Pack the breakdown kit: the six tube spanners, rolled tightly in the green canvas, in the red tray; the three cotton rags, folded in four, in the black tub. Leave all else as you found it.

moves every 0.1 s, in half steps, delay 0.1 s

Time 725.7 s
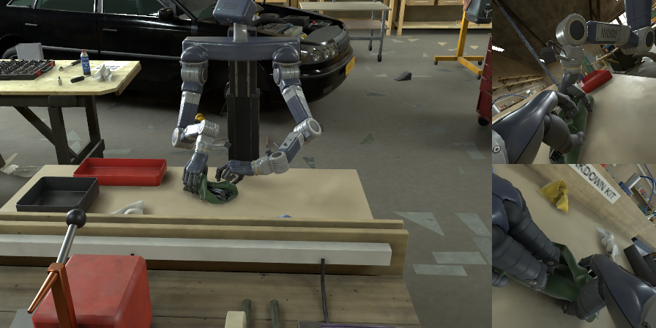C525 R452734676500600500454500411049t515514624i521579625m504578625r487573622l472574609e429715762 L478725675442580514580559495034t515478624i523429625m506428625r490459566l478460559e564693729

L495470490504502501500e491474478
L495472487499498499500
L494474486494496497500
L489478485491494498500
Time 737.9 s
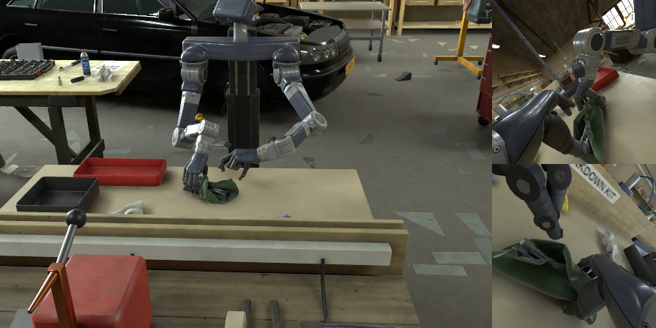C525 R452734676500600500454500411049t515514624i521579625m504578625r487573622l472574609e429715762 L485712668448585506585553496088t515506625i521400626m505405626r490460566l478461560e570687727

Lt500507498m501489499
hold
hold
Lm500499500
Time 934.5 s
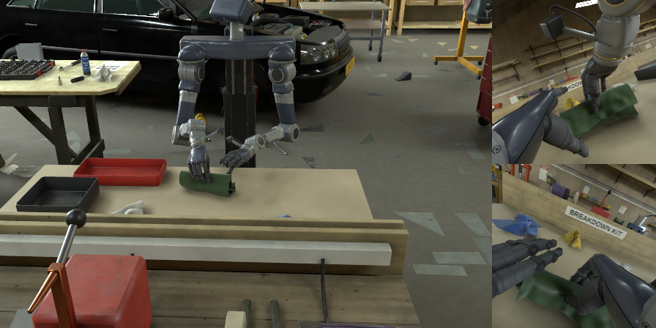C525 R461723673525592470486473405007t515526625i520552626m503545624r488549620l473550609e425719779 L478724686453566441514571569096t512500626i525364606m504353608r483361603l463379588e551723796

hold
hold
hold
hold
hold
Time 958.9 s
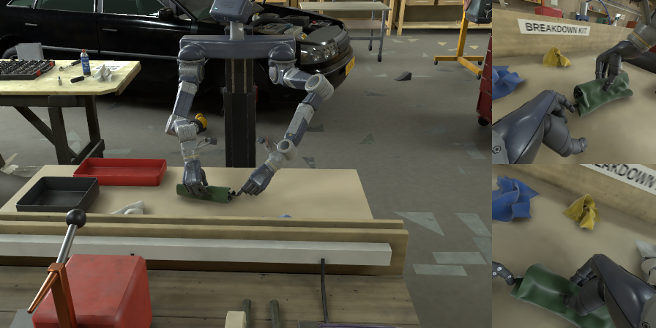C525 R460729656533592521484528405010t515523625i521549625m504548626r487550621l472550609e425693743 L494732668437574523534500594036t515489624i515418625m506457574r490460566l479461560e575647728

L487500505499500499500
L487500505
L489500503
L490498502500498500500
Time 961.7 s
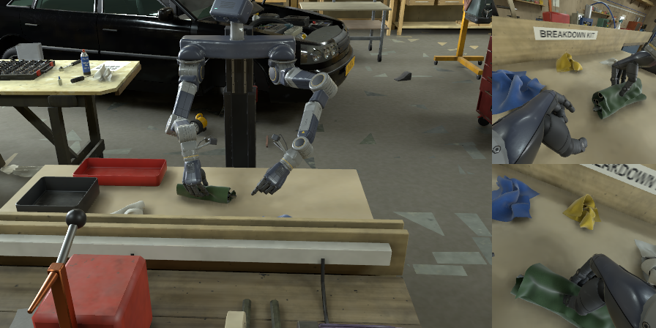C525 R460729656533592521484528405010t515523625i521549625m504548626r487550621l472550609e425693743 L509727660437575522534500594036t515489624i515418625m506457574r490460566l479461560e579647730

L489504506
L483506509
L479508511
L478508509
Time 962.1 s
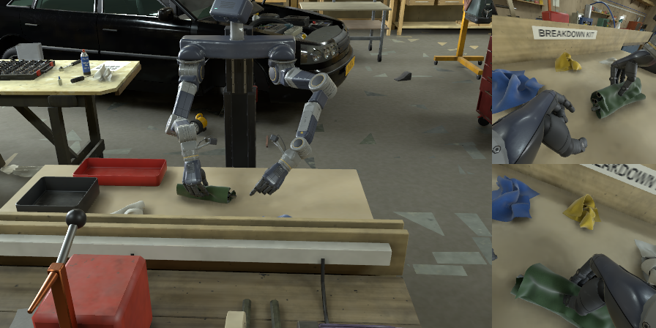C525 R460729656533592521484528405010t515523625i521549625m504548626r487550621l472550609e425693743 L507728661437574523534500594036t515489624i515418625m506457574r490460566l479461560e579647730

L479508511
L479508511
L481508509500498503500
L479508508
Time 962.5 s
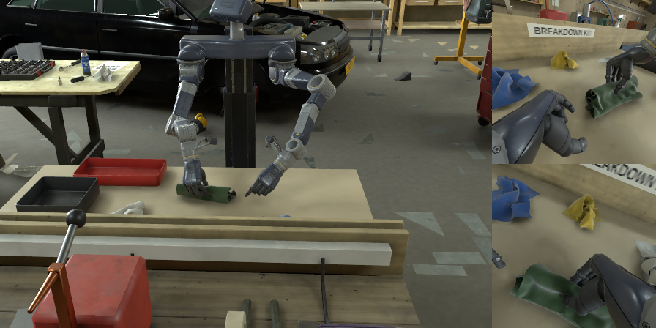C525 R460729656533592521484528405010t515523625i521549625m504548626r487550621l472550609e425693743 L502730663437574523534500594036t515489624i515418625m506457574r490460566l479461560e578649729

L479508508500500500500
L478504509
L482504508
L486502506
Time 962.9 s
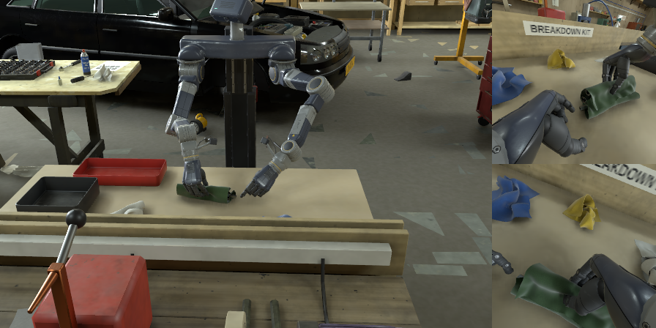C525 R460729656533592521484528405010t515523625i521549625m504548626r487550621l472550609e425693743 L497731664437574522533500594036t515489624i515418625m506457574r490460566l479461560e576650728

L490500505
hold
hold
hold
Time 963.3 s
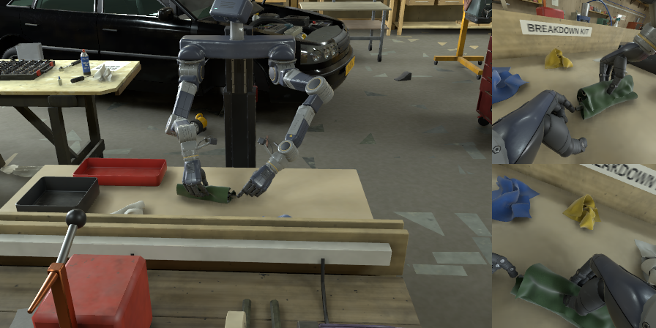C525 R460729656533592521484528405010t515523625i521549625m504548625r487550621l472550609e425693743 L496732665437574522533500594036t515489624i515418625m506457574r490460566l479461560e575650728

hold
L499500501
L497500503
L493500505
L490498505
L489498506
L489500506
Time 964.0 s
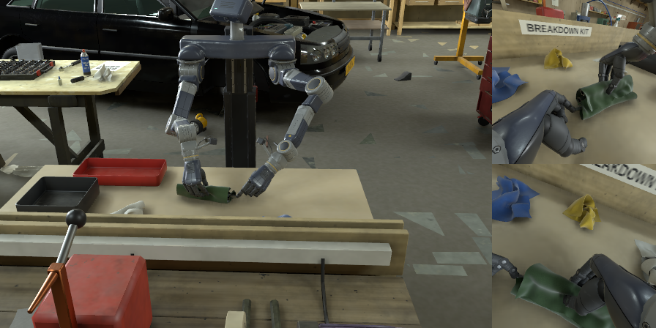C525 R460729656533592521484528405010t515523625i521549625m504548625r487550621l472550609e425693743 L494732665437574522533500594036t515489624i515418625m506457574r490460566l479461560e575650728

L489500506
L489500506
L487498505499500499500
L486498506i501500500
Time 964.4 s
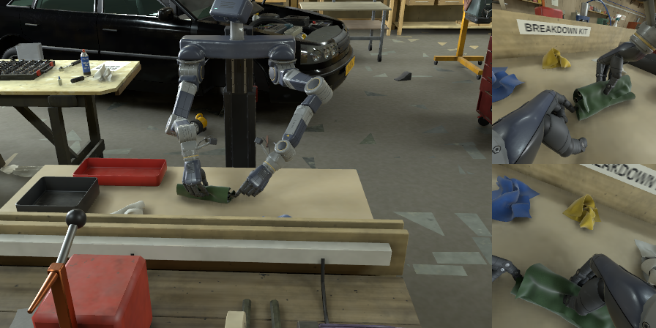C525 R460729656533592521484528405010t515523625i521549625m504548625r487550621l472550609e425693743 L492732666437574522533500594036t515489624i515418625m506457574r490460566l479461560e574650728

L489500506
L490500505
L493498505
L494498503
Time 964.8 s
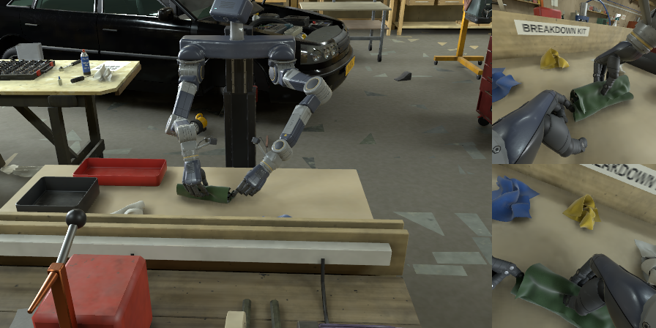C525 R460729656533592521484528405010t515523625i521549625m504548625r487550621l472550609e425693743 L490732667437574522533500594036t515489624i515418625m506457574r490460566l479461560e573650727

L497500503
hold
hold
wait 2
L508498500i499500500
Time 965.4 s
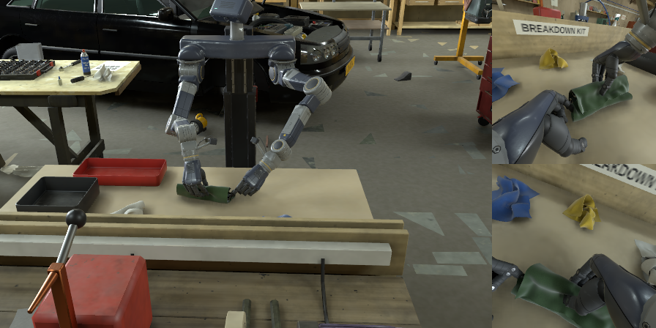C525 R460729656533592521484528405010t515523625i521549625m504548626r487550621l472550609e425693743 L489732667437574522533500594036t515489624i515418625m506457574r490460566l479461560e573650727

L517496496
L527494492
L532494492501500499500
L532492492
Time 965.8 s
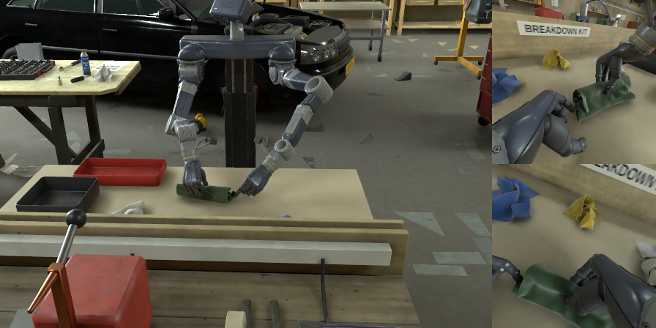C525 R460729656533592521484528405010t515523625i521549625m504548626r487550621l472550609e425693743 L495731665437575522533500594036t515489624i515418625m506457574r490460566l479461560e575649728

L532490492
L531490493
L531490493
L529488492
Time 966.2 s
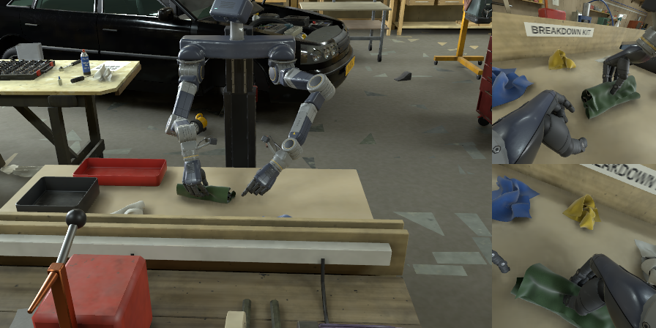C525 R460729656533592521484528405010t515523625i521549625m504548626r487550621l472550609e425693743 L501729664437575522533500594036t515489624i514418625m506457574r490460566l479461560e578647729

L531488490
L528488493
L525490496
L520492496
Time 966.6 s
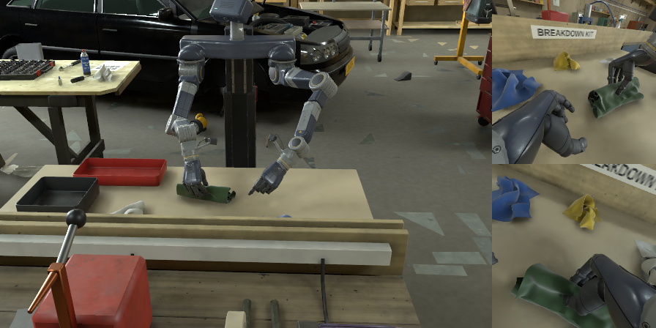C525 R460729656533592521484528405010t515523625i521549625m504548626r487550621l472550609e425693743 L508727662437575522533500594036t515489624i514418625m506457574r490460566l479461560e580646730

L514494497
hold
hold
hold
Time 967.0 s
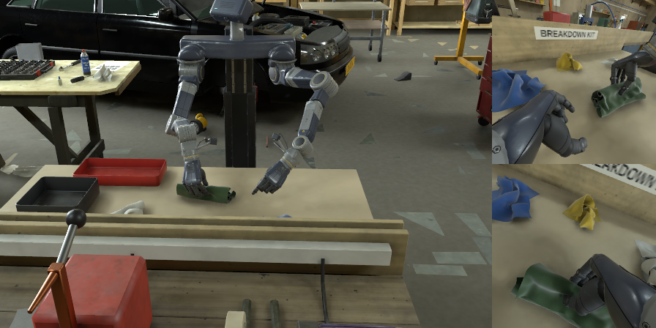C525 R460729656533592521484528405010t515523625i521549625m504548626r487550621l472550609e425693743 L510726661437575522533500594036t515489624i514418625m506457574r490460566l479461560e580646731

hold
Rt499494500i500501500m500499500
Rt498483500i500501500m500499500
Rt496478500i500499500m500501500
Rt497479498i500501500m500501500
Rt498489499i500502501
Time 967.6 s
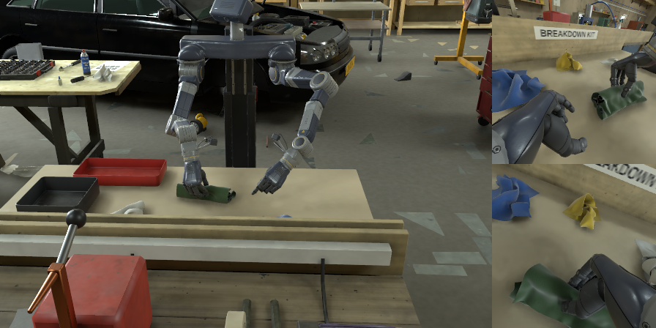C525 R460729656533592521484528405028t512505626i521547625m504548625r487550621l473549609e425694744 L509727661437575523533499594036t515489624i514418625m506457574r490460566l479461560e580646731

Rt499493499 L500498503
R500500503t499496500
hold
Rt500498500
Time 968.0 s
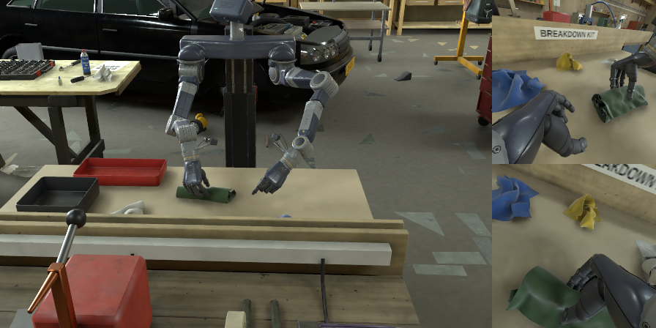C525 R460729656533592521484527405039t511494624i521549625m504548626r487550621l473549609e425694744 L510726661437575522533500594036t515489624i514418625m506457574r490460566l479461560e580646731

hold
hold
hold
hold
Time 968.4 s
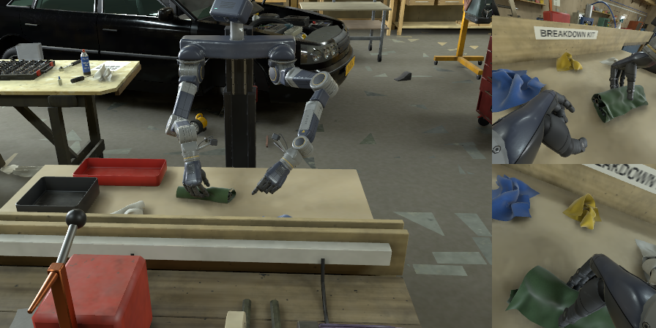C525 R460729656533592521484527405041t511493624i521549625m504548626r487550621l473549609e425694744 L510726661437575522533499594036t515489624i514418625m506457574r490460566l479461560e580646731

hold
hold
hold
hold
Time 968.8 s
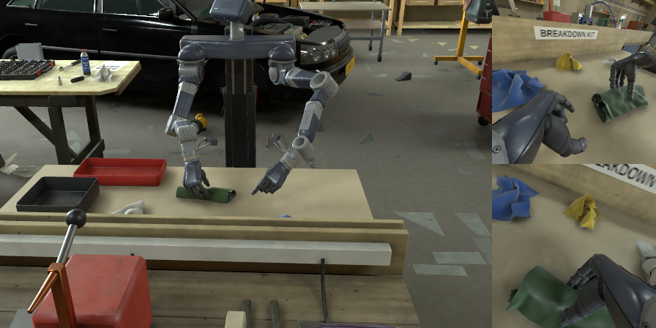C525 R460729656533592521484527405041t511493624i521549625m504548626r487550621l473549609e425694744 L510726661437575522533499594036t515489624i514418625m506457574r490460566l479461560e580646731

hold
hold
L493496507494500500500
L488492513486498498500
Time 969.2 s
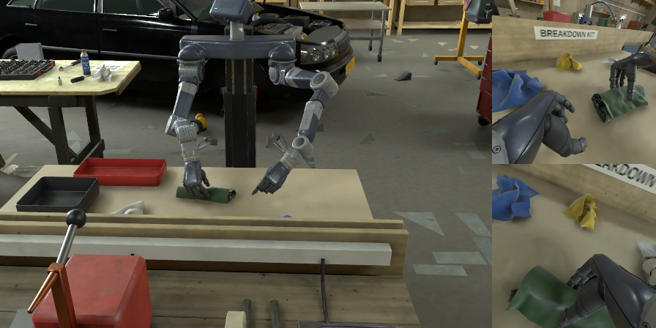C525 R460729656533592521484527405041t511493624i521549625m504548626r487550621l473549609e425694744 L509726661437575521533501594036t515489624i514418625m506457574r490460566l479461560e581646731

L482490519479498497500
L478488521474498498500
L474488522473498497500
L474488522474498495500
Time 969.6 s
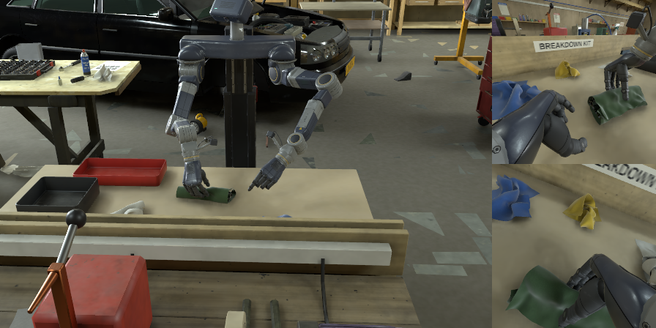C525 R460729656533592521484527405041t511493624i521549625m504548626r487550621l473549609e425694744 L505724665439579506532517593036t515489624i514418625m506457574r490460566l479461560e588649736

L475490521474498495500
L475492521473498497500
L474494519473496497500
L471498517474496498500
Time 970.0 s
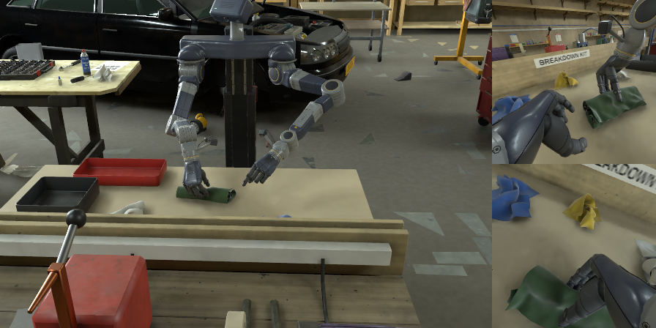C525 R460729656533592521484527405041t511493624i521549625m504548626r487550621l473549609e425694744 L499723668442580489531534589036t515489624i514418625m506457574r490460566l479461560e593660741

L469504515474496498500
L467508513473494497500
L466510510473492497500
L466512510474492498500
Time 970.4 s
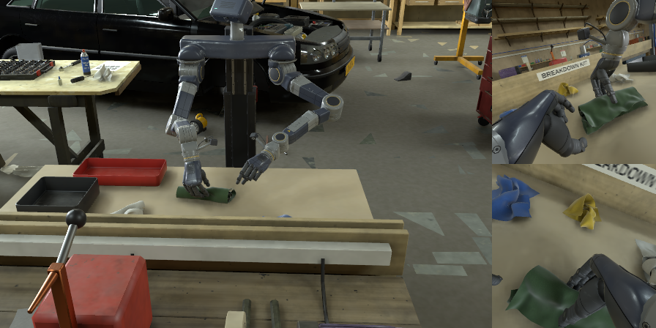C525 R460729656533592521484527405041t511493624i521549625m504548626r487550621l473549609e425694744 L493724669444578471528551582036t515489624i514418625m506457574r490460566l479461560e591681749

L468512508476494500500
L472512507477494498500
L478510507483496498500
L485506505490498499500e473540521
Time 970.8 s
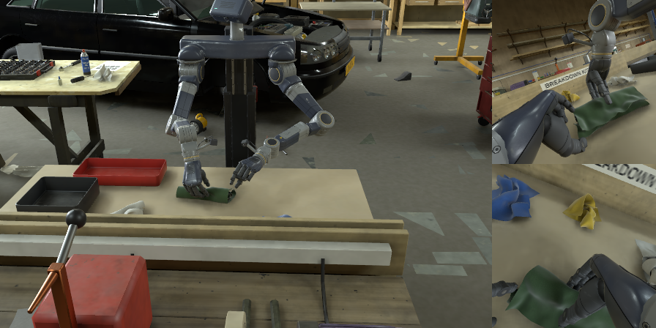C525 R460729656533592521484527405041t511493624i521549625m504548626r487550621l473549609e425694744 L487727670447573457526563574036t515489624i514418625m506457574r490460566l479461560e583700759

L492502503494498500500e486518509
Le493506502
hold
hold
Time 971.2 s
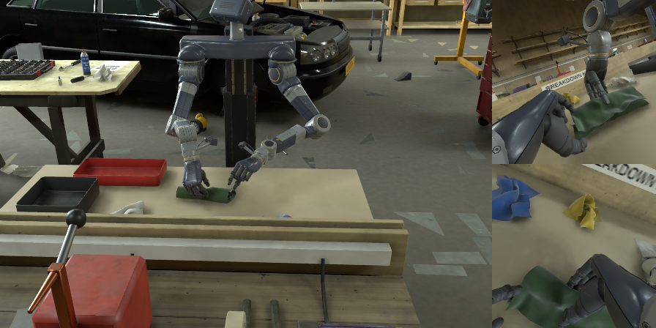C525 R460729656533592521484527405041t511493624i521549625m504548626r487550621l473549609e425694744 L486727670447572454525564572036t515489624i514418625m506457574r490460566l479461560e581702760

L500500500497500500500
L499500499496500502500
L497500494494500503500
L495500493493500502500
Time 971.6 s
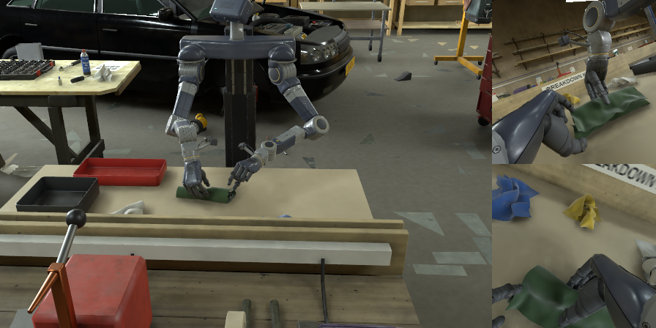C525 R460729656533592521484527405041t511493624i521549625m504548626r487550621l473549609e425694744 L485727669446570453524567571036t515489624i514418625m506457574r490460566l479461560e578705763

L495502493492500503500
L497502494492500503500
L497502494
L498500493497500500500
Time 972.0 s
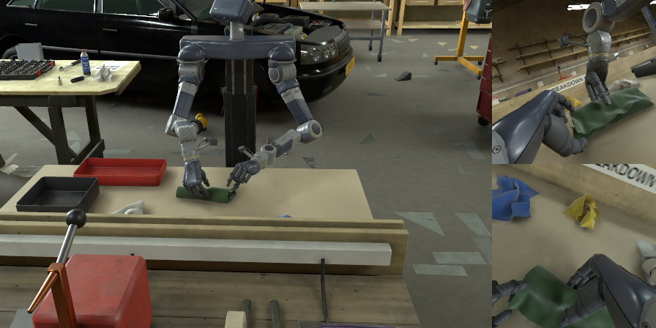C525 R460729656533592521484527405041t511493624i521549625m504548626r487550621l473549609e425694744 L484728667446567449523570567036t515489624i514418625m506457574r490460566l479461560e572711767

L497498492
L495496493
L497494494
L497492494
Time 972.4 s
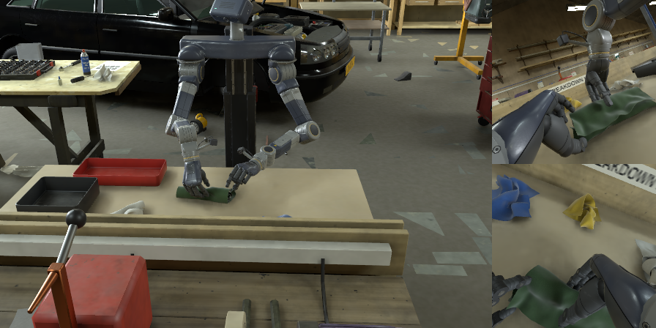C525 R460729656533592521484527405041t511493624i521549625m504548626r487550621l473549609e425694744 L483728665445566449524571567036t515489624i514418625m506457574r490460566l479461560e570711766

L498490496
L499488499
L499488501
L499488501
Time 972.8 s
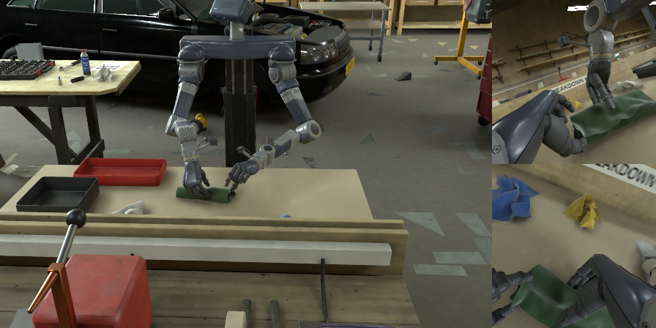C525 R460729656533592521484527405041t511493624i521549625m504548626r487550621l473549609e425694744 L483726664445566449523571567036t515489624i514418625m506457574r490460566l479461560e572710764

L496488502
L494490503
L493490502501500499500
L493490502
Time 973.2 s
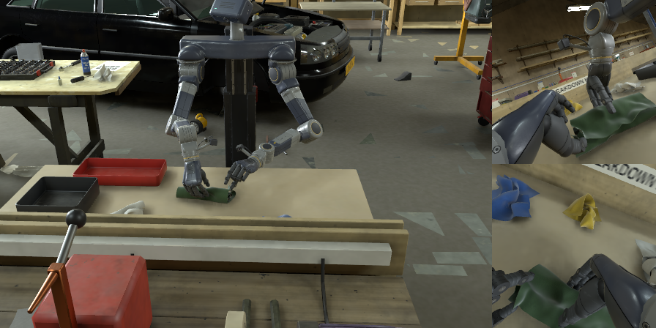C525 R460729656533592521484527405041t511493624i521549625m504548626r487550621l473549609e425694744 L482724664446567449524570567036t515489624i514418625m506457574r490460566l479461560e573707761

L492492503
L492492500503500500500
L490492502
L490494502504500498500
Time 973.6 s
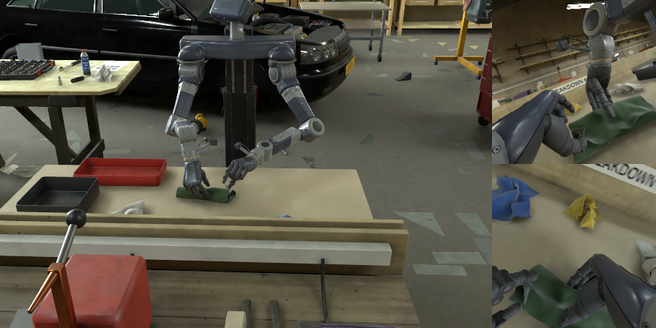C525 R460729656533592521484527405041t511493624i521549625m504548626r487550621l473549609e425694744 L480722664446568450524569568036t515489624i514418625m506457574r490460566l479461560e574704757

L493494502
L493494502501500499500
L492496503503500500500
hold
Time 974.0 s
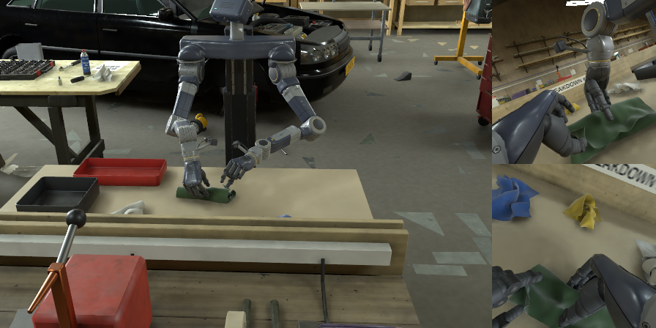C525 R460729656533592521484527405041t511493624i521549625m504548626r487550621l473549609e425694744 L478722664446569452524567570036t515489624i514418625m506457574r490460566l479461560e575701754

L499496501
hold
hold
hold
L497500500505512494500t500492500i501508500
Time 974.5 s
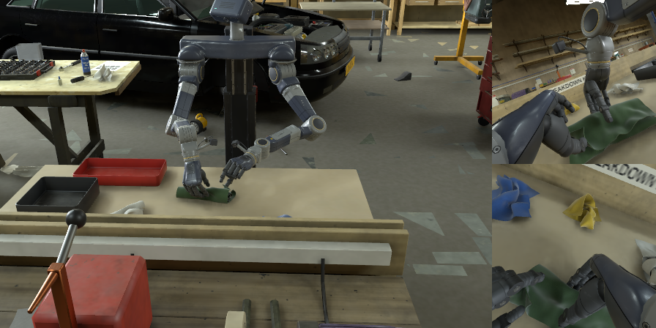C525 R460729656533592521484527405041t511493624i521549625m504548626r487550621l473549609e425694744 L478721664447570452524567570036t515489624i514418625m506457574r490460566l479461560e575701753

L496502499512524490500t500488500i501512500
L497502497514526488500t500489500i500512500
L497502500514526488500t500491500i500505500
L497500500512528490500t500498500i500505500
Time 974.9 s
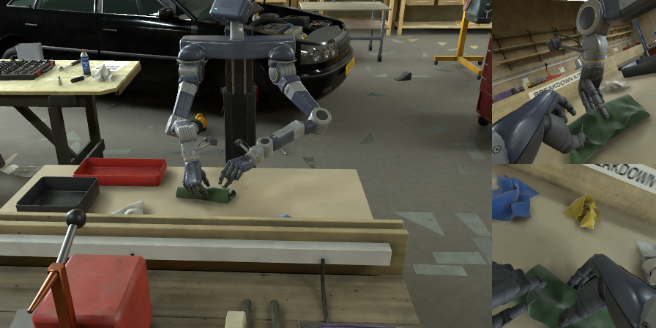C525 R460730656533592521484527405041t511493624i521549625m504548626r487550621l473549609e425694744 L477723664445577467540559570019t515477624i515429626m506457574r490460566l479461560e580682740

L497500500512528490500t500498500
L496500502514526488500t500498499i500505499
L497500500512524484500t501488498i501512497m500500498r500500498l500500498
L497500500511524483500t500498500i500503500m500499500r501500500l501500500
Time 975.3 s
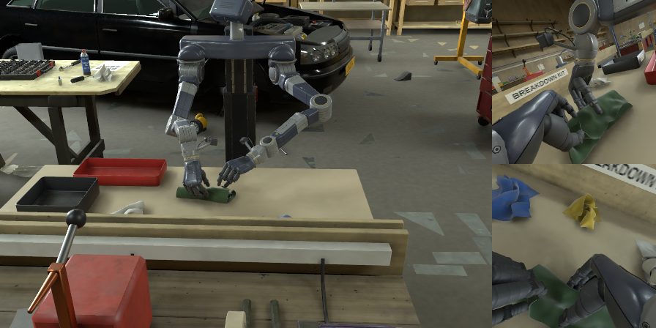C525 R460729656533592521484527405041t511493624i521549625m504548626r487550621l473549609e425694744 L477723664447584486559548565013t515474624i515434625m506457574r490460566l479461560e576664731

L494500500511526483500t500493498i501508498m500500498r500500499l500500498
L496500502511526483500t499505501i499494501m500500501r500500501l500500501
L497500500509524481500i499494501
L496502502508524483500e450482481
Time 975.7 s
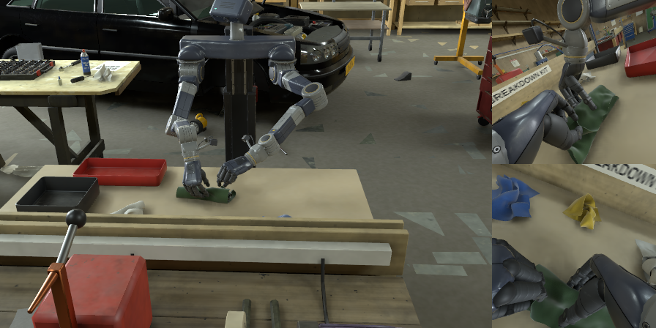C525 R460729656533592521484527405041t511493624i521549625m504548626r487550621l473549609e425694744 L476724665458591502576534556007t515470623i516438624m506457573r490460565l478461559e567652725

L496502502509524484500
L499500501507514490500
hold
hold
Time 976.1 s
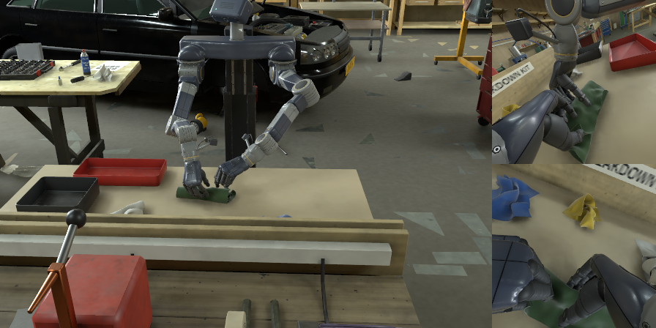C525 R460730656533592521484527405041t511493624i521549625m504548626r487550621l473549609e425694744 L476725665467594512585524546013t515473624i515434625m506457574r490460566l478461560e560651723

hold
hold
hold
hold
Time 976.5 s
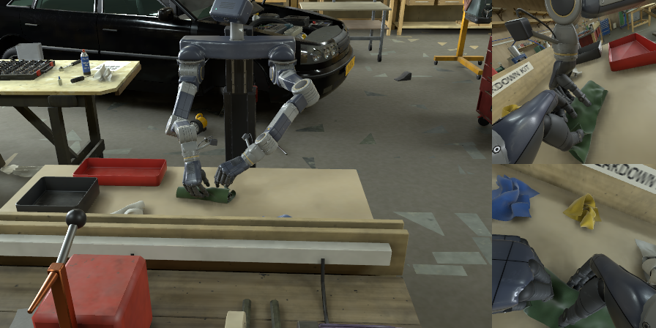C525 R460729656533592521484527405041t511493624i521549625m504548626r487550621l473549609e425694744 L476725665467594512585524546013t515473624i515434625m506457574r490460566l478461560e560651723

L500500503504500493500
L497500503507500487500
L494500500508500486500
L496500499508500486500
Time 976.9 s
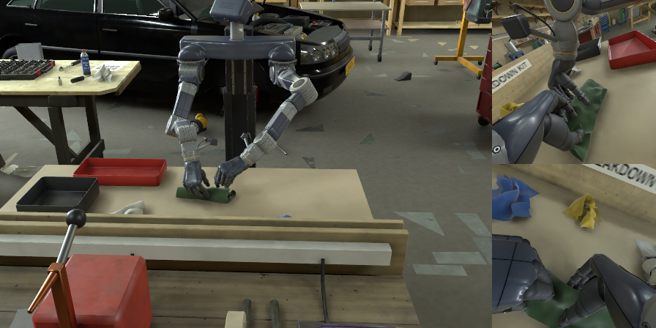C525 R460729656533592521484527405041t511493624i521549625m504548626r487550621l473549609e425694744 L476725665474595516587515547013t515473624i515434625m506457574r490460566l478461560e556648722

L499500501504500490500
L500498503501500496500
hold
hold
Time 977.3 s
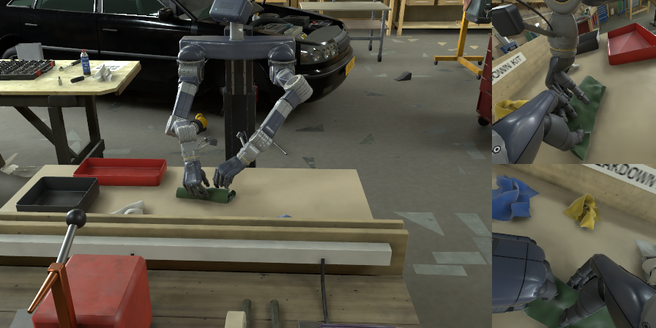C525 R460729656533592521484527405041t511493624i521549625m504548626r487550621l473549609e425694744 L476725665479596518587510548013t515473624i515434625m506457574r490460566l478461560e553646721

hold
L504500504t500495500i500505500
L506500505
L507498507t500495500i500505500
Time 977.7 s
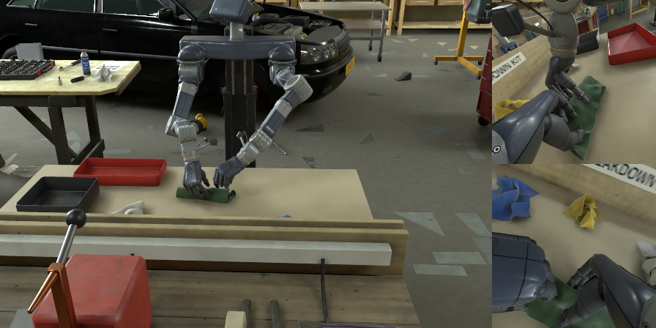C525 R460729656533592521484527405041t511493624i521549625m504548626r487550621l473549609e425694744 L476726665479596518587510548009t515471624i515436625m506457574r490460566l478461560e553646721

L507498507t500496500i500505500
L507500507t500496500i500505500
L507500507t500496500i501505500
L507498507t500496500i501505500
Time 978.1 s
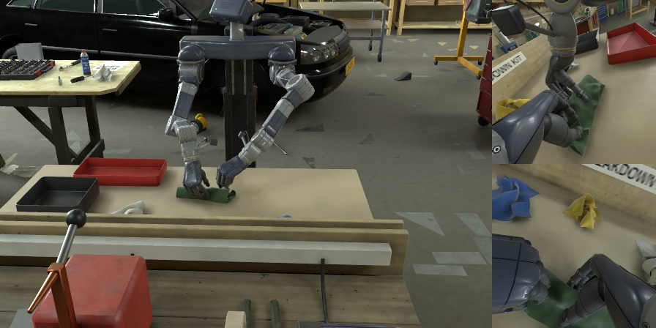C525 R460729656533592521484527405041t511493624i521549625m504548626r487550621l473549609e425694744 L478726666479596518587510548001t515466624i516442626m506457574r490460566l478461560e555645722

L506498505t500496500i501505500
L504500504t500496500i500505500
Lt500496500i500505499
Lt500495500i501506499
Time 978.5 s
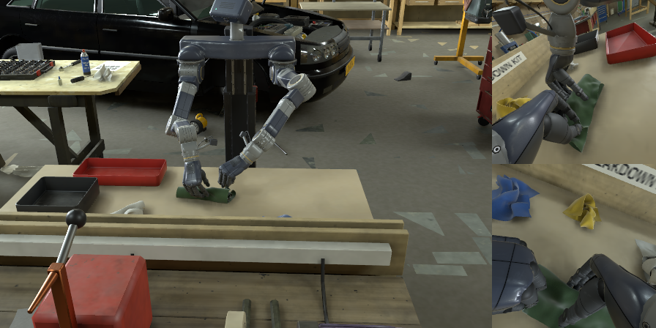C525 R460729656533592521484527405041t511493624i521549625m504548626r487550621l473549609e425694744 L479726666479596518587510548000t515462625i516447626m506457574r490460566l478461560e556645722

L500498503t500494500
Lt500493499
Lt501490496i501508497
Lt503476490i504522490m500500497r500500498l501500498
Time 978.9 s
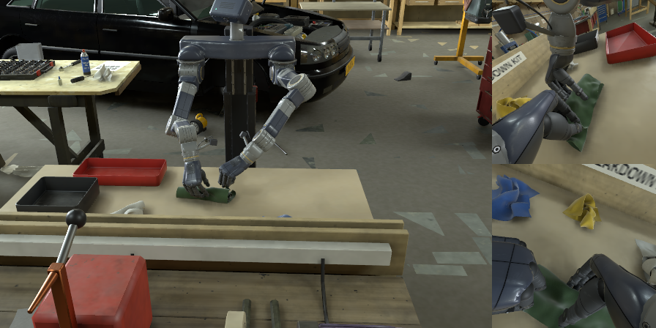C525 R460729656533592521484527405041t511493624i521549625m504548626r487550621l473549609e425694744 L479726666479596518587510548000t515461626i517448626m506457574r490460566l478461560e556645722

Lt504464482i506533481r500500497
Lt505460480i508535479m500500497l501500497
Lm500500497r500500497
Lm500500497r500500497l501500497
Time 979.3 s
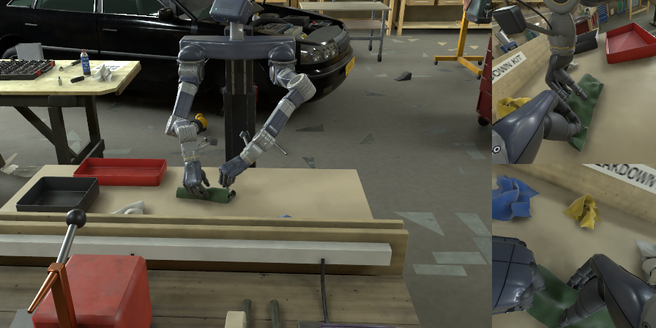C525 R460729656533592521484527405041t511493624i521549625m504548626r487550621l473549609e425694744 L479726666479596518587510548000t514460625i517451625m506457570r490460562l479461556e556645722

Lm500500497r500500497
Lm500500497r500500497l500500498
L502498504499494504500m500500497r500499497l500500498
L505496507499486507500m500500497l500499498
